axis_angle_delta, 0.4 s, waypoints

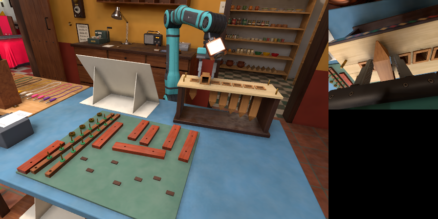R 520 128 1004, 19 -4 -98, 20 98 -1, 51. Base. Camera 1351 -55 1248, -88 -1 -47, -3 100 4

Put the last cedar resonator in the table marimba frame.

position: 6.9 -1.4 0.7; rotation: 0.23 0.97 0.00 17.2
